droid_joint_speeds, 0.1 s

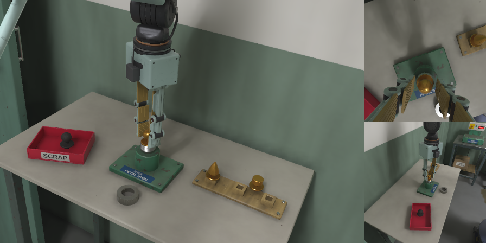R joints -12 45 96 0 39 -140, 834 164 126, 0 0 -100, -47 -88 0, 48. Torso joints 162. Camera 74 -277 713, 77 35 -53, 46 -88 8

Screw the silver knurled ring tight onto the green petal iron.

[0.00, -0.11, -0.04, 0.00, 0.16, -0.05, 0.73, 0.000]
